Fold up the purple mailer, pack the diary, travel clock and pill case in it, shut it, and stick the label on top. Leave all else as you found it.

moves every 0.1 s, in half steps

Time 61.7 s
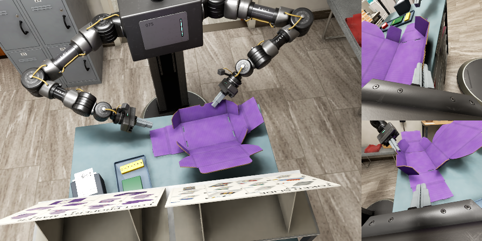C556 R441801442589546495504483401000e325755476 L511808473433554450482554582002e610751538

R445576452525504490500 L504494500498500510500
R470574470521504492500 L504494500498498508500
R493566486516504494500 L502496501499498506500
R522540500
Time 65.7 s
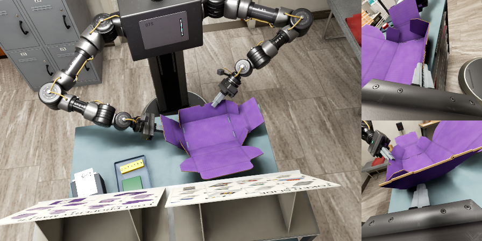C556 R462808442591542500500500400000e342764464 L511809473434555449482555582003e609752538

R452454493503494512500 L500502496509500500500
R450438489506490525522 L503500495513500502500
R466428484507488537500e517396473 L503500495514500502500
R490420480508484544540 L501502494514500502500
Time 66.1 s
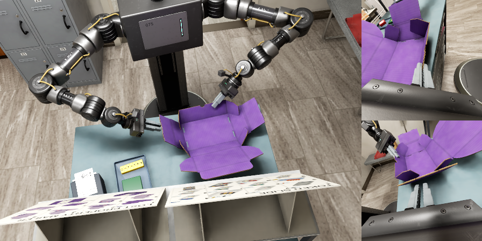C556 R452796439583556507506504400016e339749464 L511808472433557453482548586003e609750536

R524424474510484549527 L503502495514500502500
R554438470509484551534 L503502495513500502500
R575458469509482551500 L503502495513500502500
R582480468509482551525 L503502495513500502500
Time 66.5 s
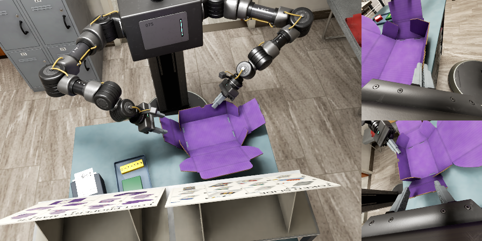C556 R461782433556580521516515402065e368725452 L511808471431560459481540590003e608748534

R575508469509484551500 L504502495509500500500
R558530470508484548500 L503504499
R533546473506488538500
R510548478502492528500
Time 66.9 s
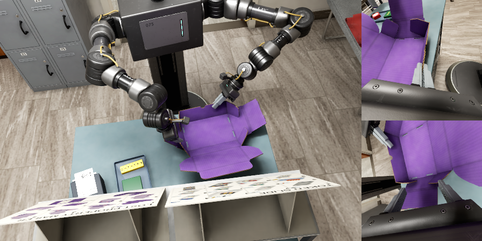C556 R474787427525591532520528406082e413715453 L511807471431561461481537591003e608747533

R497534488499494515500
hold
hold
hold
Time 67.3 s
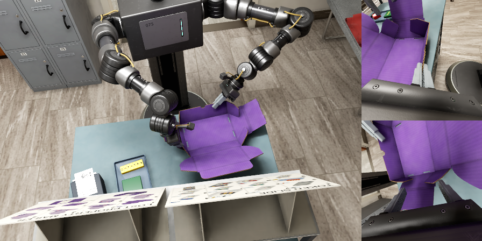C556 R473792426518593533520529406082e421716455 L511807471431561461481537591003e608747533

R507512503502516505500
R514524509502528510500
R511526510501520507500
R506520507501508503500
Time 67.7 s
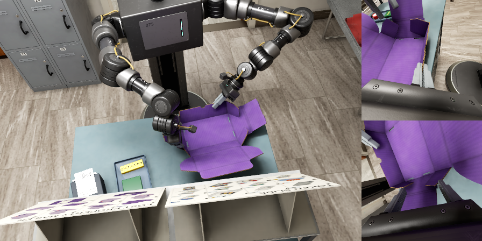C556 R475795427518593531506531405082e421719454 L511807471431561461481537591003e608747533

R503516504
R502510505
R501510512
R499510517
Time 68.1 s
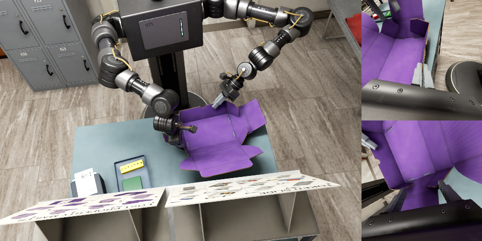C556 R475797429518594530505530405082e419720453 L511807471431561461481537591003e608747533

R497508521 L501504498503500499500
R496510522 Le498492495
R496514522494500499500
R498518523484498497500e445500489
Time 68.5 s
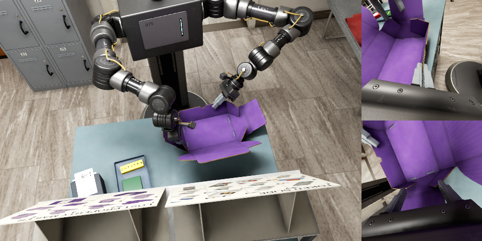C556 R474797433518594527505527404082e412720451 L511807471431561461481536591003e608746533

R496522522478498494500
R497522521477498493500 L501504498501500498531
R498524519478500494500
R499524520478500494500 L501502498
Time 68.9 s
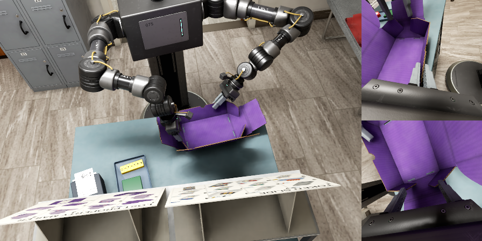C556 R474800437523597509506507400082e400720450 L511808471431561461481536591017e608746533

R500518513488498497500 L505490503
R499514506498498499500 L513480510
L521470517
L528462520504498502500
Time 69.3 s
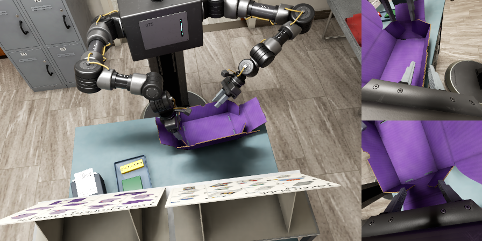C556 R474801438525597503506501400082e398720449 L514804473432562461481536591034e609744537

L538464514514484509500
L548468505526470519500
L566470496534462525500
L583474489539456525497
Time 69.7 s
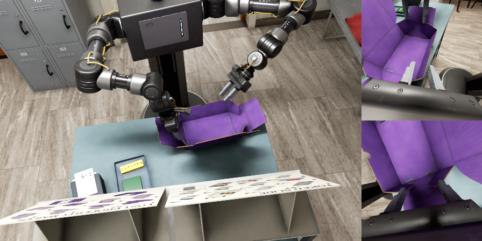C556 R474801438525597503506502400082e398720449 L524796474432560458460517590034e613741549

L594480485541454526500e509490560
L602488482541456526500e508490553
L605494479538456527500
L604500477539454525496
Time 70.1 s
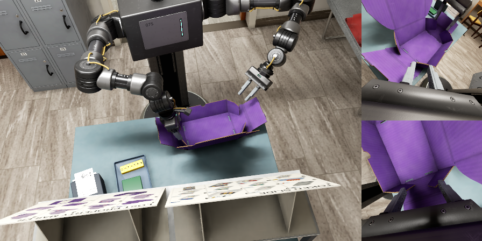C556 R474801438525597503506502400082e398720449 L546793471435560454432481571031e615740561

L601510475541454526500
L593516471541454526500
L577528473541454526500
L560538471541454526497
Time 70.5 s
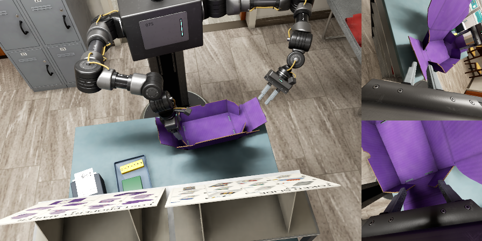C556 R474801438525597503506502400082e398720449 L566796465439562451421449534027e615741562

L535550472539454525500
L512558475537456524500
L490560480530464521500
L476554484520476514500
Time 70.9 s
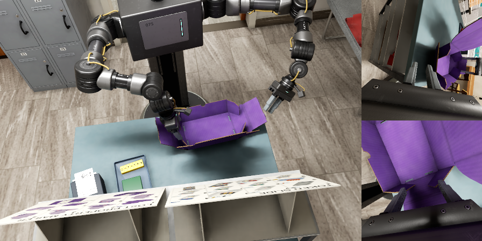C556 R474801438525597503506502400082e398720449 L570808460443565450428431493024e614745556

L482534491511488505500
L492512498504496502500
hold
L500500500500500500500
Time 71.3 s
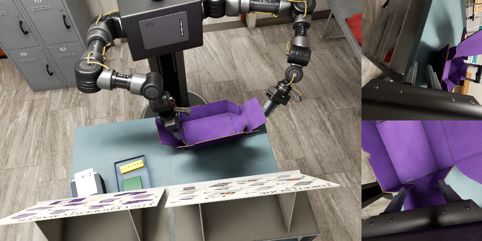C556 R474801438525597503506502400082e398720449 L567812459444565450431429486024e614746554

hold
R500512504 L502498505500498500500
R502512505501496503500 L501494512
R501512507 L492492507
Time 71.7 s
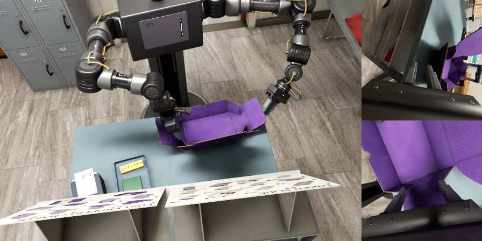C556 R474801439524597504507502400082e398720450 L567811461444565449431429485024e614746556

L479490497500500500503e498490495
L470484493501500498500
R499512502500500500493 L467478491502500496508
R503514504499498502500 L472472493502500490500
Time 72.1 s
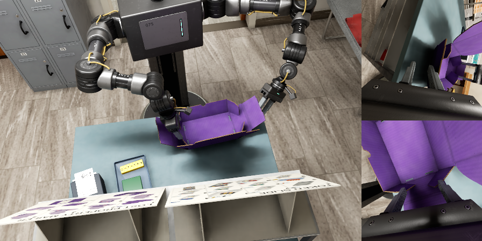C556 R474801439524597503507502400075e398720450 L561808459446567450429431484032e614744554

R505514504498496504481 L478468494503500484507
R507514503498496504500 L478466494504500482500
R507512503498496504489 L477468493504500482506
R507514503500496504500 L475470492504500482500
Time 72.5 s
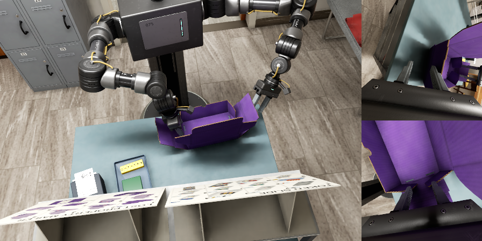C556 R475802440522598502510500400051e401720450 L556800458455575451421442483045e613739549

R508514502499494506489 L473474492504500482507
R508518502499494506500 L471478491504500482500
R508516502499492506490 L470480493504500482506
R508520502499490506500 L467484491506500483500
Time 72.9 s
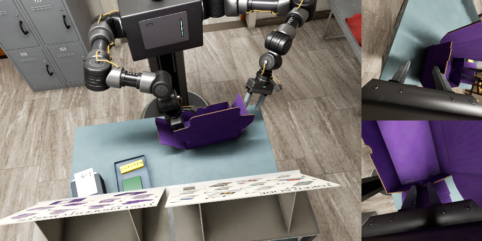C556 R477803440517598502514500401028e406719450 L549795457466582453414453481058e610733540

R508520502499490506493 L465486490506500483507
R506522501502490505500 L465488490505500480500e469458443
R504520500500490504500 L463492489504500482500e462458440
L459492489504500486500
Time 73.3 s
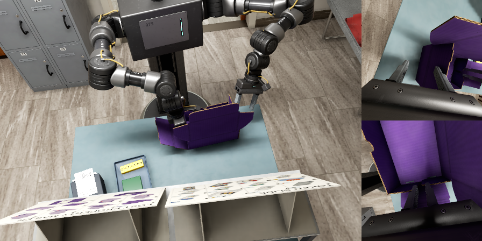C556 R478805441515599502521499402019e410719451 L541793455478587456408466480065e603724527

R500518500501496503500 L455492487502500490500
L461500488503500495500
L469510490502500496500
L473518492502500496500
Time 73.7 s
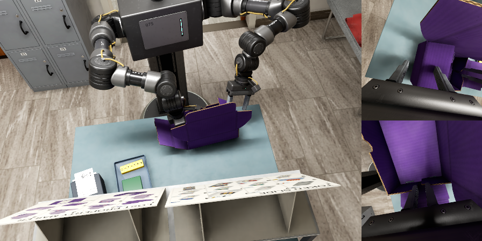C556 R478804441514599503522499402019e410719451 L534793454482589457407471479065e596720518

L476522491502500496500
L477526491
L481528493502502496500
L485528495501502494500
